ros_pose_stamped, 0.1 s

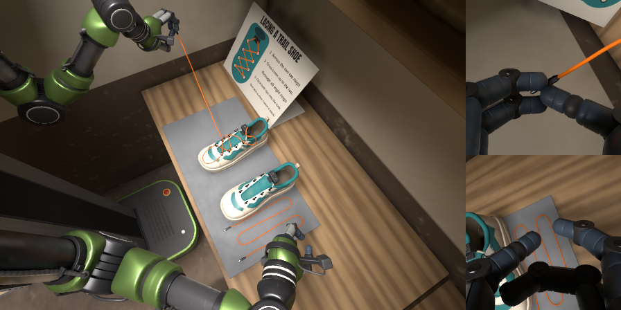R 513 -425 240, 62 1 -78, -28 -93 -23, 0, tips 0 -11 145, 12 17 147, -12 -21 97. L 501 301 331, 76 49 -43, -36 -22 -91, 0, tips 0 6 128, 12 -5 131, -12 -3 130. Base. Camera 356 -367 800, 19 36 -91, 88 -47 0
right_pose: {position: {x: 0.5128, y: -0.4253, z: 0.2405}, orientation: {x: -0.929, y: 0.170, z: -0.322, w: 0.064}}
right_gripper: {position: 0.0000}
right_thumb: {thumb_x: 0.0000, thumb_y: -0.0108, thumb_z: 0.1453}
right_index: {index_x: 0.0115, index_y: 0.0173, index_z: 0.1466}
right_middle: {middle_x: -0.0115, middle_y: -0.0215, middle_z: 0.0974}
left_pose: {position: {x: 0.5015, y: 0.3006, z: 0.3313}, orientation: {x: -0.738, y: 0.410, z: -0.254, w: 0.472}}
left_gripper: {position: 0.0000}
left_thumb: {thumb_x: 0.0000, thumb_y: 0.0061, thumb_z: 0.1282}
left_index: {index_x: 0.0115, index_y: -0.0054, index_z: 0.1309}
left_middle: {middle_x: -0.0115, middle_y: -0.0030, middle_z: 0.1298}
base: {forward: 0.0000, left: 0.0000, turn_left: 0.000}

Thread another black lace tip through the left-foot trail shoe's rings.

right_pose: {position: {x: 0.5129, y: -0.4254, z: 0.2405}, orientation: {x: -0.929, y: 0.170, z: -0.322, w: 0.064}}
right_thumb: {thumb_x: 0.0000, thumb_y: -0.0104, thumb_z: 0.1452}
right_index: {index_x: 0.0115, index_y: 0.0178, index_z: 0.1466}
right_middle: {middle_x: -0.0115, middle_y: -0.0220, middle_z: 0.0971}
left_pose: {position: {x: 0.4933, y: 0.3113, z: 0.3559}, orientation: {x: -0.725, y: 0.390, z: -0.241, w: 0.514}}
left_thumb: {thumb_x: 0.0000, thumb_y: 0.0050, thumb_z: 0.1275}
left_index: {index_x: 0.0115, index_y: -0.0028, index_z: 0.1294}
left_middle: {middle_x: -0.0115, middle_y: -0.0016, middle_z: 0.1292}
base: {forward: -0.0001, left: 0.0000, turn_left: 0.000}
